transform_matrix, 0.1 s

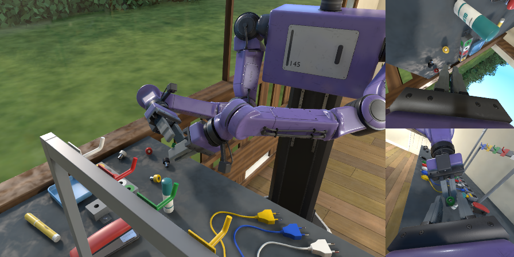R 548 -261 124, 55 82 -17, 70 -35 62, 36. L 583 -239 98, 19 -75 -63, 70 -34 62, 11. Camera 1092 118 548, -74 -44 -51, -51 86 -1
right matrix: -0.452 0.702 0.550 0.548 0.460 -0.345 0.818 -0.261 0.764 0.623 -0.167 0.124; gripper: 0.036
left matrix: 0.684 0.703 0.194 0.583 0.566 -0.343 -0.750 -0.239 -0.461 0.623 -0.633 0.098; gripper: 0.011

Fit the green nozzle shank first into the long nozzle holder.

right matrix: -0.452 0.701 0.552 0.554 0.461 -0.346 0.817 -0.253 0.764 0.623 -0.166 0.123
left matrix: 0.684 0.703 0.194 0.583 0.565 -0.344 -0.750 -0.239 -0.461 0.623 -0.633 0.098; gripper: 0.007
